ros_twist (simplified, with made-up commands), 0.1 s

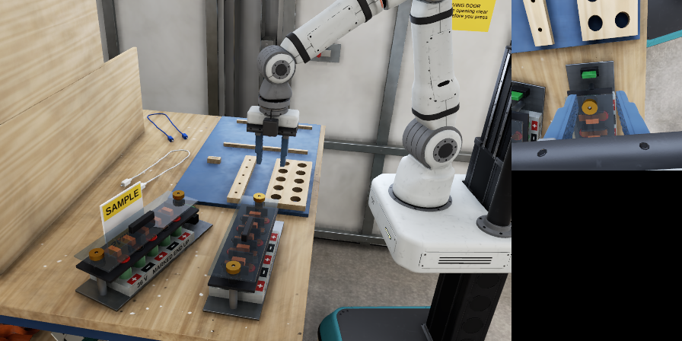R 475 96 183, 0 0 -100, -98 22 0, 45. Camera 550 1066 667, -4 -88 -47, -100 3 2

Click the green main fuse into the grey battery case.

twist: {linear: {x: -0.069, y: -0.013, z: 0.044}, angular: {x: 0.00, y: 0.00, z: 0.00}}
gripper: {position: 0.060}
